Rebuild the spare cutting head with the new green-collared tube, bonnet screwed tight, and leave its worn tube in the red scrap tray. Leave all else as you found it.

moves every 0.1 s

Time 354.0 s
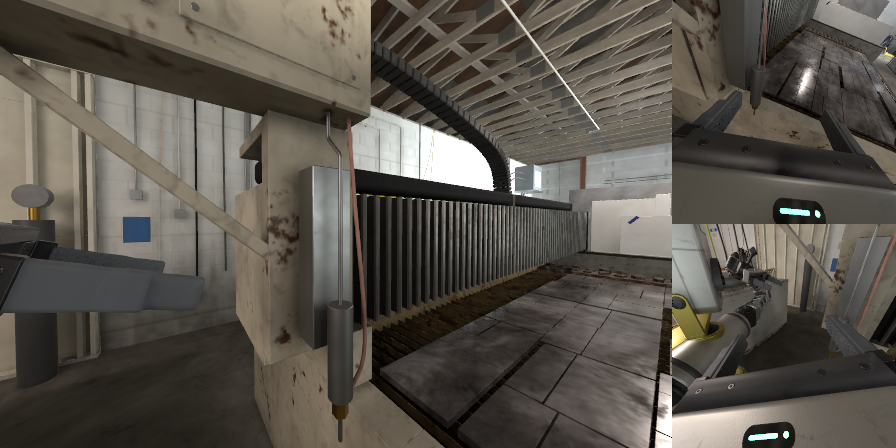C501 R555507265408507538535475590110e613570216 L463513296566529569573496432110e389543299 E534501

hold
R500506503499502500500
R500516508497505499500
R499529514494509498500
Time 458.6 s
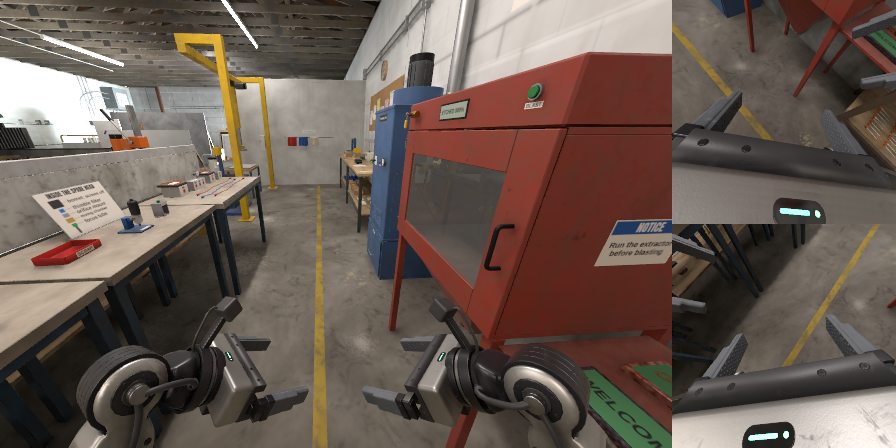C522 R519594316443562553568500573110e567612239 L474594316557563553568500427110e442613239 E500522

B562500498
B560500498
B557500497
B555500498
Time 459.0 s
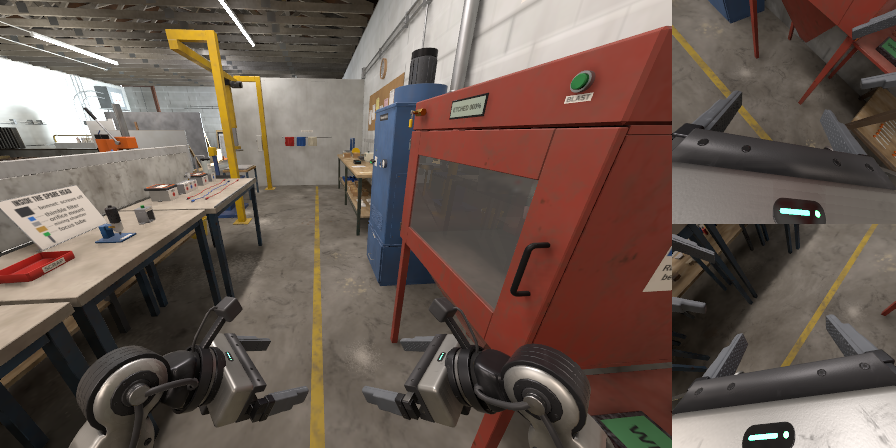C522 R519594316443562553568500573110e567612236 L474594316557563553568500427110e442613236 E500522

B553500498
B550500498
B547500498
B544500498
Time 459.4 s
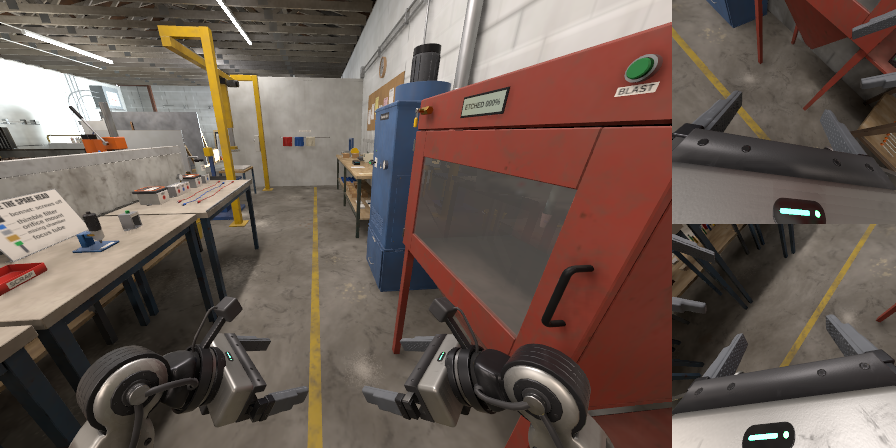C522 R519594316443562553568500573110e567612237 L474594316557563553568500427110e442613236 E500522

B542500498
B539500498
B536500499
B532500499
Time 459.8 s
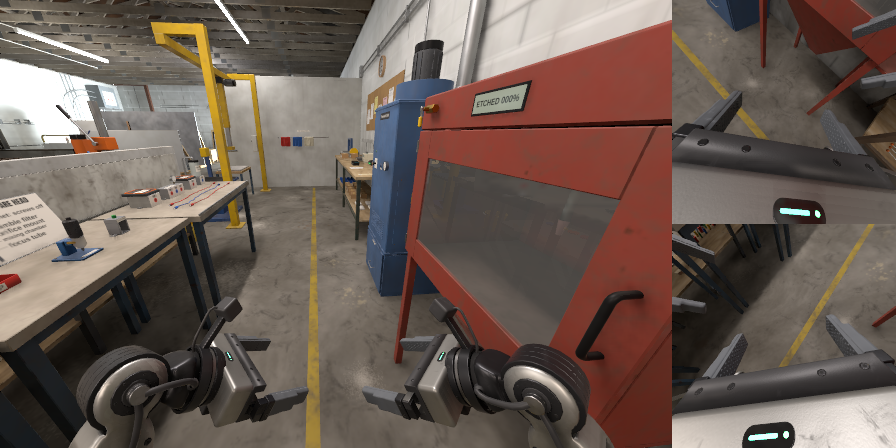C522 R519594316443562553568500573110e567612239 L474594316557563553568500427110e442613239 E500522

B529500499
B526499499
B523499499
B519500499
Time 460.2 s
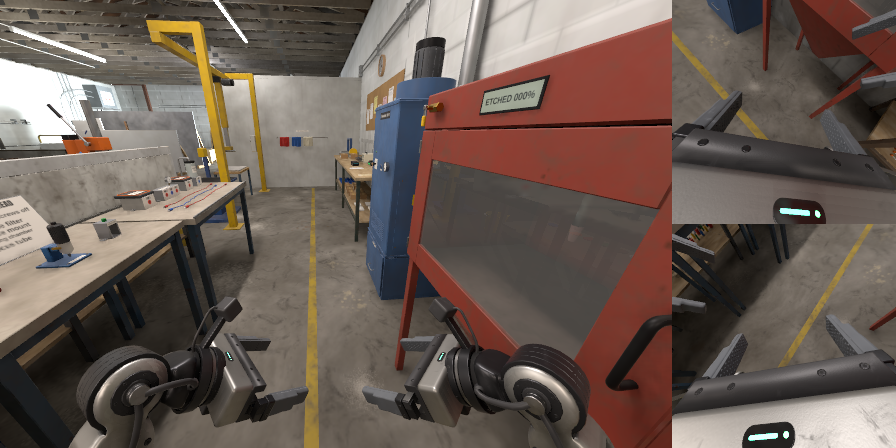C522 R519594316443562553568500573110e567612238 L474594316557563553568500427110e442613238 E500522

B516501499
B512500500
B509500500
B505500500
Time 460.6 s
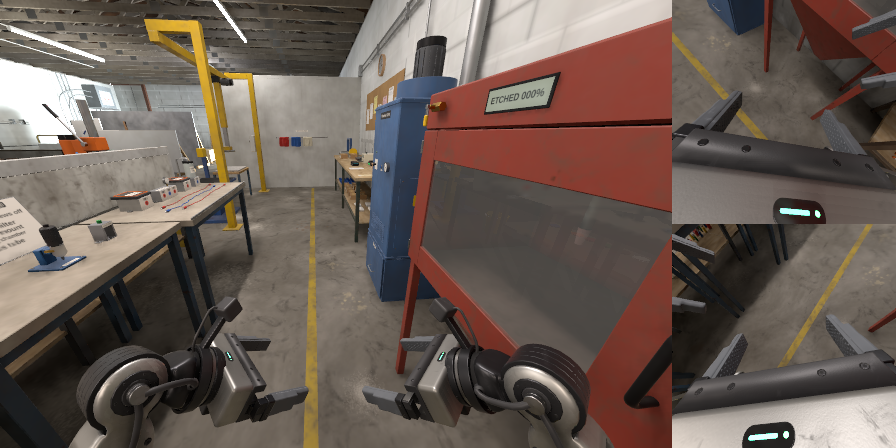C522 R519594316443562553568500573110e567612239 L474594316557563553568500427110e442613239 E500522

B503500500
B506500502
B514500506
B524500512
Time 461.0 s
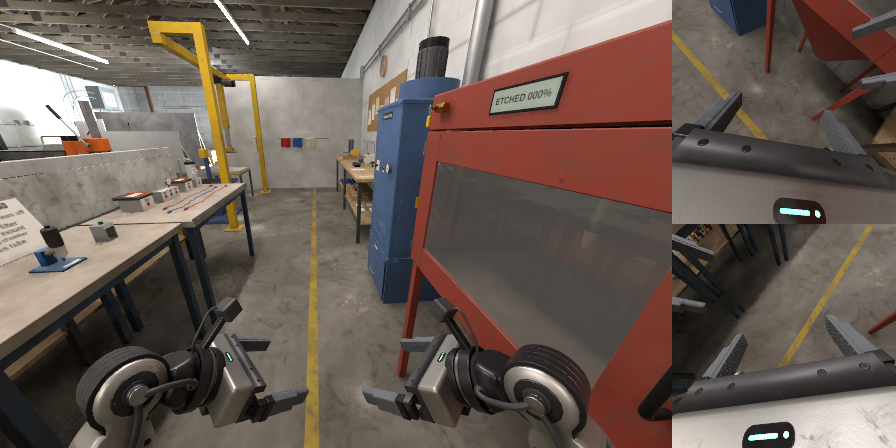C522 R519594316443562553568500573110e567612238 L474594316557563553568500427110e442613238 E500522

B535500517
B544501521
B552501524
B558502527
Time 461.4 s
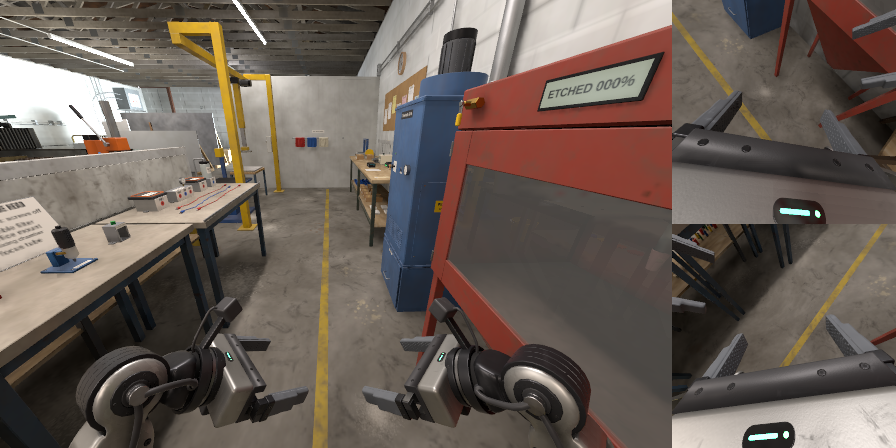C522 R519594316443562553568500573110e567612239 L474594316557563553568500427110e442613239 E500522

B563502530
B567502532
L499500500 B569502533
B570502533
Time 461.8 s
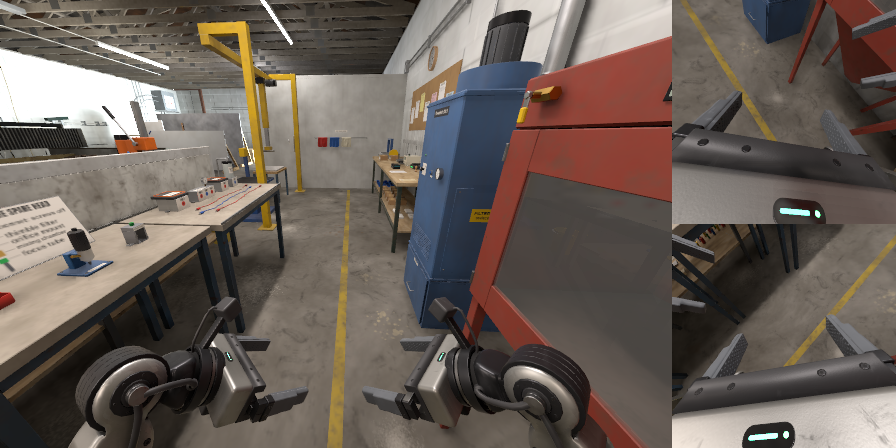C522 R519594316443562553568500573110e567612239 L474594316557563553568500427110e442613239 E500522

R499500500 B568502533
B566502531
L500500500 B561502529
B556501527
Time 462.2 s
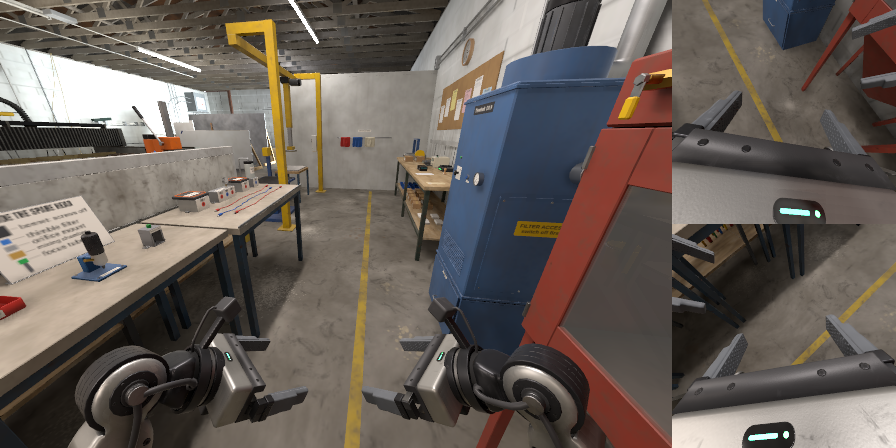C522 R518594316443563553568500573110e567612235 L474594316557563553568500427110e442613236 E500522

B549501524
B541501520
B531501515
B522500510
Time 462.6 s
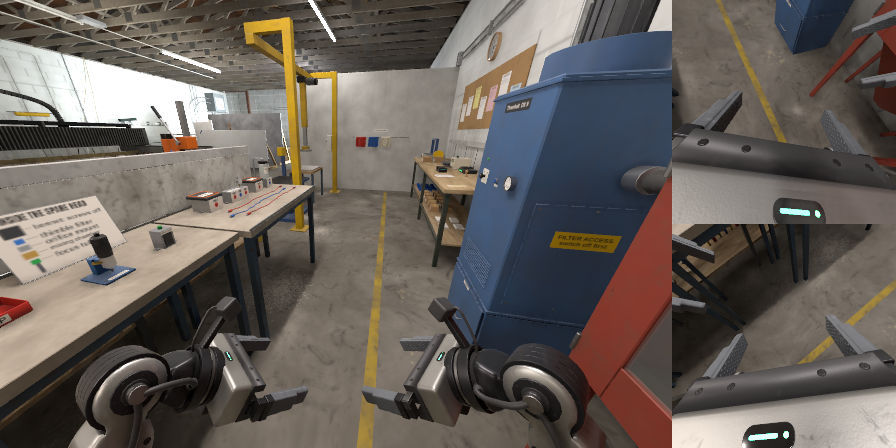C522 R518594316443563553568500573110e567612239 L474594316557563553568500427110e442613238 E500522

R501499499 L501499499 B512500505
hold
hold
hold
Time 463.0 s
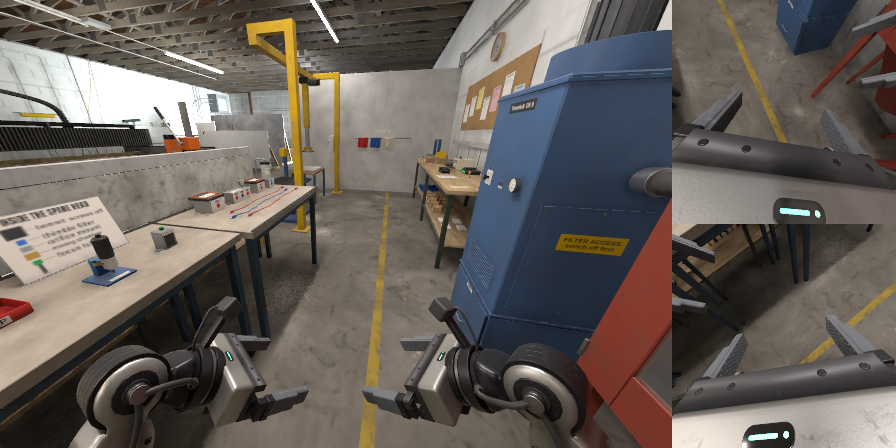C522 R519594316443562553568500573110e567612240 L474594316557563553568500427110e442613239 E500522

hold
hold
R502490503 L493493502e488498509
R505479506499501499500 L484484505e474495520
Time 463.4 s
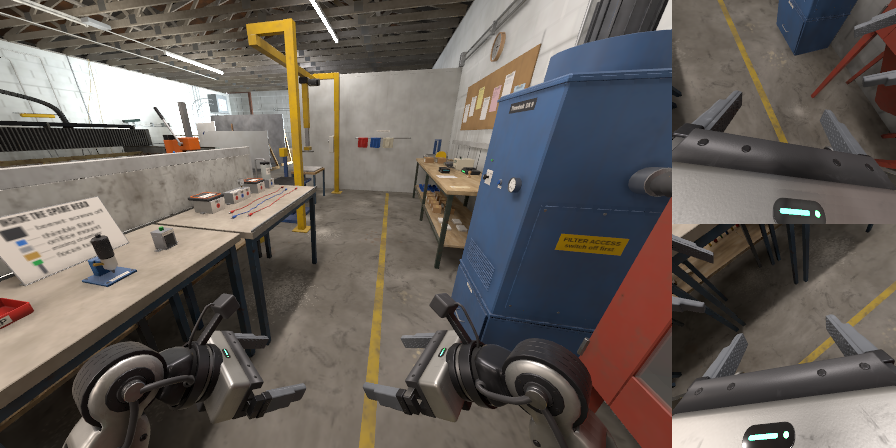C522 R519591317443563553568500573110e567612241 L473592317557563553568500427110e440613240 E500522

R508467511e517485542 L474474508499499501500e459489532
R510458513499502499500e534473552 L467468510499498501500e447482537
R512453514498502498500e540462556 L463463511499498501500e441473536
R512451514498502498500e537454552 L462462512499499501500e440466531
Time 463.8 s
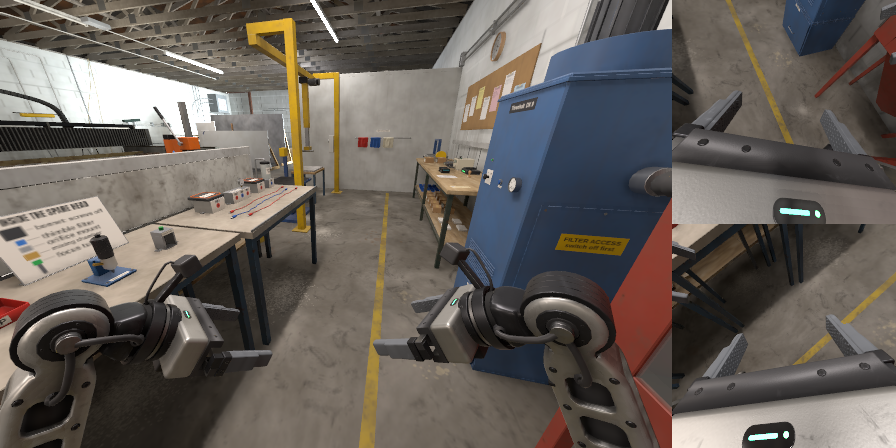C522 R524573322446565553570500571110e578601261 L458578321554565553570500429110e419606254 E500522

R512454514499502499500e533453542 L461461512499499501500e441460525
R510460512499502499500e527456531 L462461512499498501500e444457517
R507471509e521465520 L465464510499498501500e452457509
R504481506e516475510 L470470509e461462503
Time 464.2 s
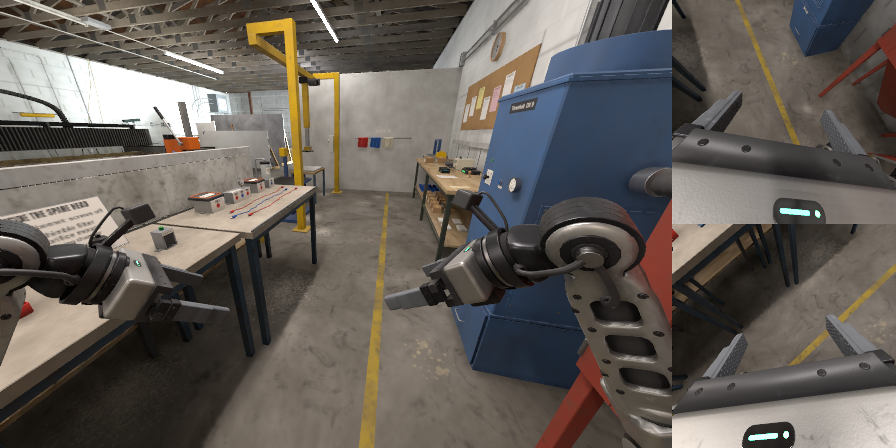C522 R528559327448567553572500570110e590583276 L443562325552567554572500430110e396588262 E500522

R502491503500500500500e509488504 L479479507499499500500e474473500
L487487504e485483499
L494494502e494492499
hold
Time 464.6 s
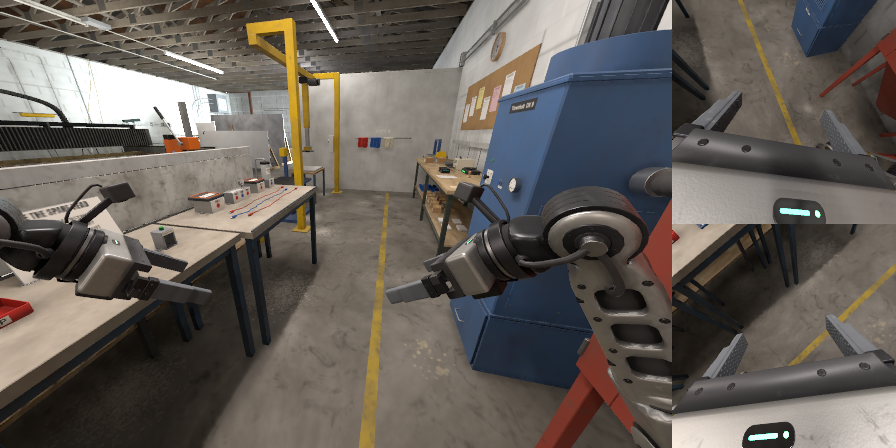C522 R528557327449567553572500569110e592580277 L438557327552567553572500431110e388580262 E500522

hold
hold
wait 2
B505500501
B516500504
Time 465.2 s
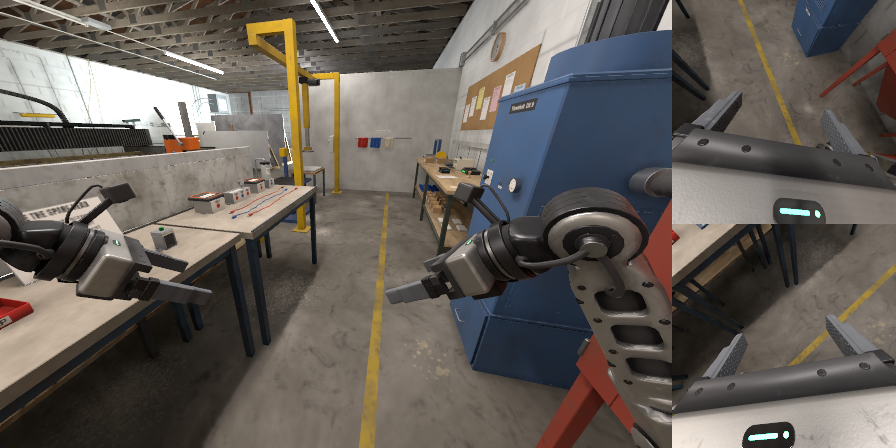C522 R528557327448567554572500570110e592580277 L438557327552567554572500431110e389580263 E500522

B529500506
B540500509
B549501511
B557501513
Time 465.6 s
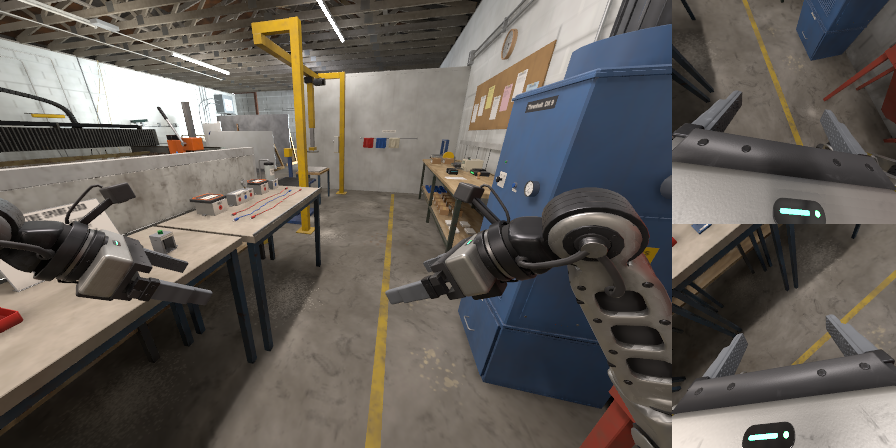C522 R528557327448567554572500569110e592580277 L438557327552567554572500431110e388580263 E500522

B563501514
B566501515
B567501515
B566501514
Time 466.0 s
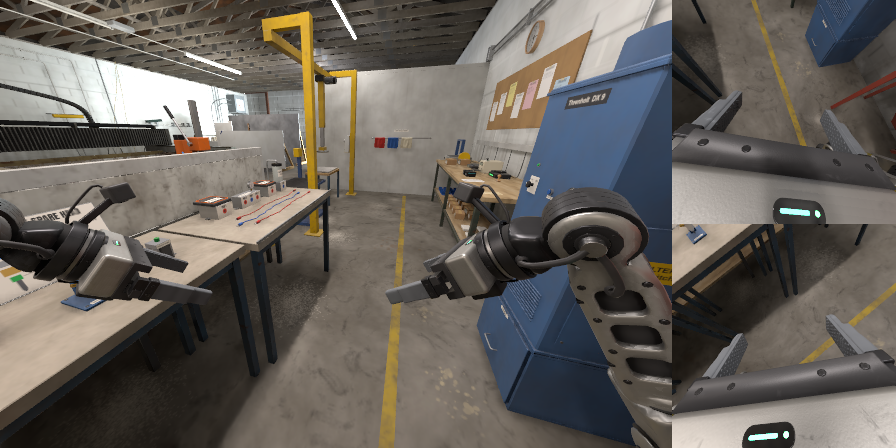C522 R528557327448567553572500570110e592580277 L438557327552567553572500431110e389580262 E500522

B563500514
B558500513
B550501511
B541501509
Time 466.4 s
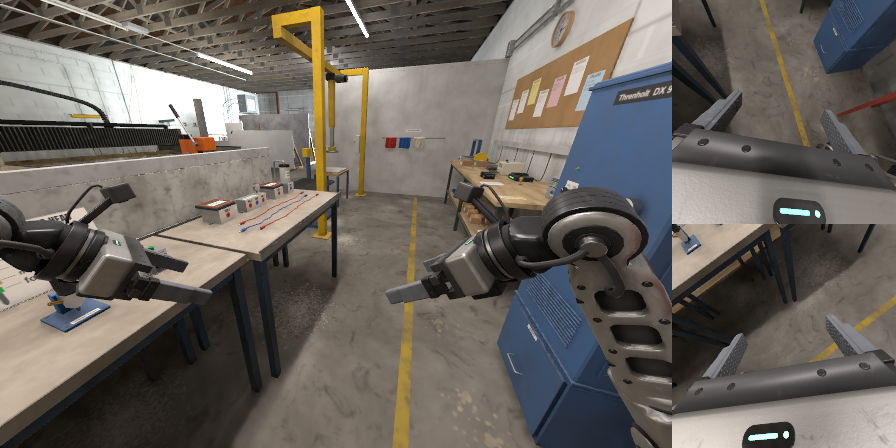C522 R528557327448567553572500570110e592580276 L438557327552567553572500431110e388580262 E500522

B531500507
B519500505
B508500503
B507500506
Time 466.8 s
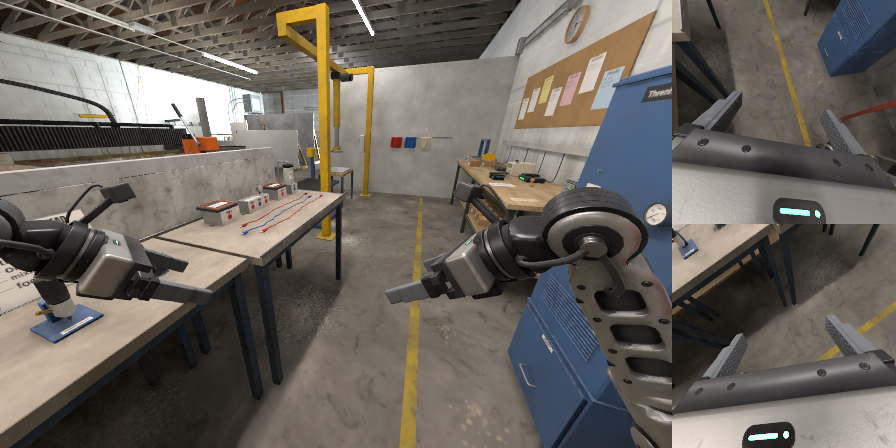C522 R528557327448567553572500570110e592580276 L438557327552567553572500431110e389580262 E500522

B516500516
B530501528
L499502503 B542501539
B552502548
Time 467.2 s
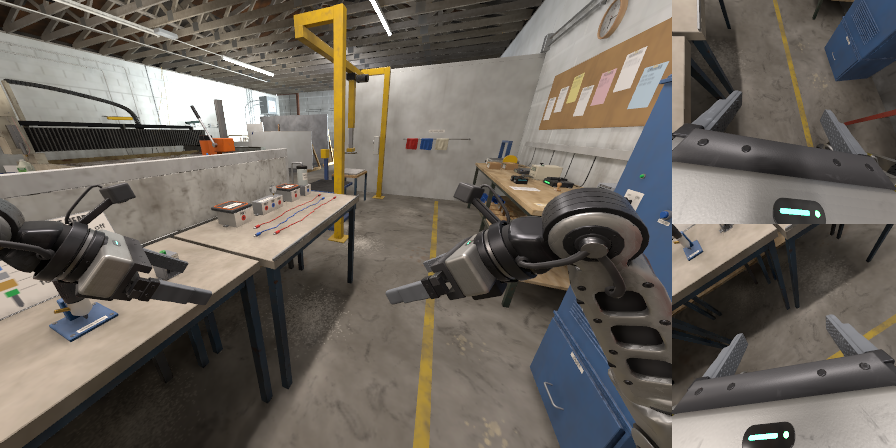C522 R528557327448567554572500569110e591580281 L438557327552567554572500431110e388580263 E500522

R499500501 L499500500 B559503556
B564504561
B566504563
B566504563
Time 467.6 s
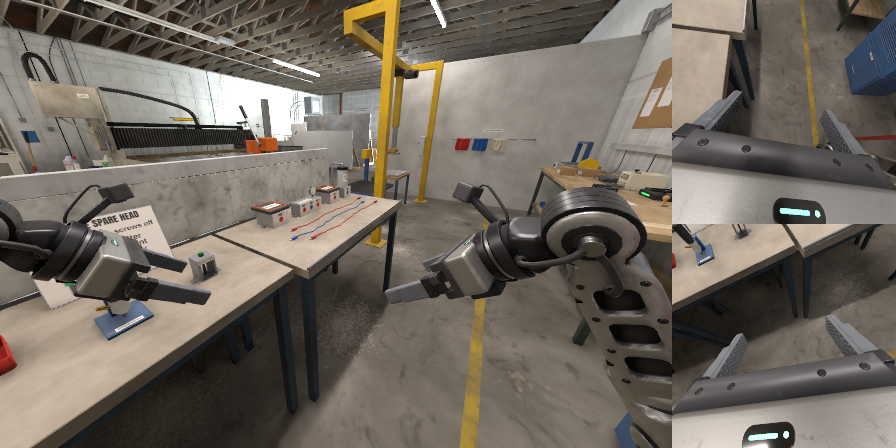C522 R528557327448567553572500570110e592580277 L438557327552567554572500431110e388580262 E500522

B563503560
B557503555
R500500499 B550503548
B541502540
